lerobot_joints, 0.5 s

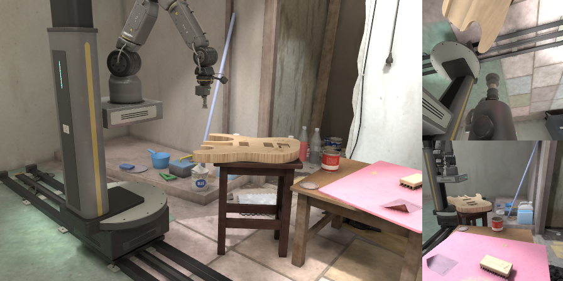R joints 60 22 -17 121 11 38 -85, 159 -383 715, 0 0 -100, 0 -100 0, 40. Torso joints 287. Base. Camera -831 -1278 962, 73 63 -27, 66 -75 2
{"j1.pos": 60.3, "j2.pos": 22.4, "j3.pos": -17.1, "j4.pos": 121.4, "j5.pos": 10.6, "j6.pos": 37.5, "j7.pos": -84.6, "grip.pos": 100, "t1.pos": 286.6, "forward.pos": 0.0, "left.pos": 0.0, "turn_left.pos": 0.0}

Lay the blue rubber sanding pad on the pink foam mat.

{"j1.pos": 60.2, "j2.pos": 22.3, "j3.pos": -17.2, "j4.pos": 121.5, "j5.pos": 10.6, "j6.pos": 37.5, "j7.pos": -84.6, "grip.pos": 100, "t1.pos": 286.6, "forward.pos": 0.0, "left.pos": 82.4, "turn_left.pos": 0.0}
